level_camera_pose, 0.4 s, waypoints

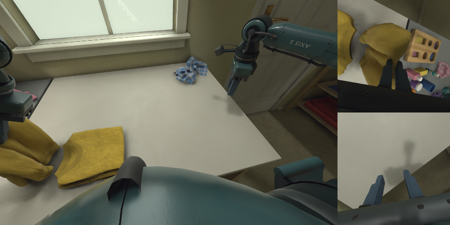R 250 327 418, 0 100 -1, 28 1 96, 40. L -397 260 153, -43 84 -32, -84 -51 -20, 8. Base. Head -14 49. Camera 1229, 0 75 66, 100 0 0
R563582354500600499528501596040 L401565288457584468416449480008 B500500500 E500500

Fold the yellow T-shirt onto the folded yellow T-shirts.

L413567291449579466421441481004
